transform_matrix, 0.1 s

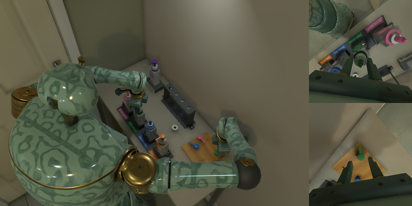R 446 -396 889, 1 0 -100, -85 -53 -1, 43. L 396 16 966, 0 0 -100, 95 32 0, 36. Base. Camera -161 -427 2025, 48 31 -82, 53 -85 -1
right matrix: 0.530 -0.848 0.014 0.446 -0.848 -0.530 0.001 -0.396 0.006 -0.012 -1.000 0.889; gripper: 0.043
left matrix: -0.317 0.948 -0.001 0.396 0.948 0.317 0.003 0.016 0.003 0.000 -1.000 0.966; gripper: 0.036
base: 0.000 0.000 0.000

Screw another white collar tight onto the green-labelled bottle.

right matrix: 0.530 -0.848 0.014 0.445 -0.848 -0.530 0.002 -0.396 0.006 -0.012 -1.000 0.889
left matrix: -0.333 0.943 -0.002 0.397 0.943 0.333 0.003 0.015 0.004 -0.001 -1.000 0.965; gripper: 0.042
